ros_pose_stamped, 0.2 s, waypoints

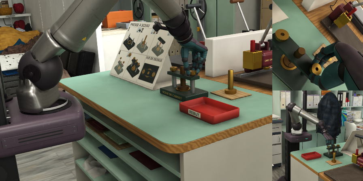R 611 119 108, -2 -2 -100, 94 34 -2, 21, tips 16 29 124, 24 65 125, 5 65 125, -10 40 57, -21 40 52. Camera -53 -908 382, 38 89 -27, 91 -41 -7
pose: {position: {x: 0.6106, y: 0.1193, z: 0.1082}, orientation: {x: -0.576, y: -0.818, z: 0.013, w: 0.002}}
gripper: {position: 0.0209}
thumb: {thumb_x: 0.0165, thumb_y: 0.0288, thumb_z: 0.1240}
index: {index_x: 0.0236, index_y: 0.0647, index_z: 0.1251}
middle: {middle_x: 0.0051, middle_y: 0.0647, middle_z: 0.1249}
ring: {ring_x: -0.0098, ring_y: 0.0405, ring_z: 0.0575}
little: {little_x: -0.0212, little_y: 0.0405, little_z: 0.0518}

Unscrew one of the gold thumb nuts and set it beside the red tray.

pose: {position: {x: 0.6121, y: 0.1176, z: 0.1095}, orientation: {x: -0.345, y: -0.939, z: 0.003, w: 0.001}}
gripper: {position: 0.0059}
thumb: {thumb_x: 0.0167, thumb_y: 0.0546, thumb_z: 0.1151}
index: {index_x: 0.0217, index_y: 0.0525, index_z: 0.1214}
middle: {middle_x: 0.0053, middle_y: 0.0529, middle_z: 0.1204}
ring: {ring_x: -0.0102, ring_y: 0.0413, ring_z: 0.0564}
little: {little_x: -0.0209, little_y: 0.0409, little_z: 0.0511}
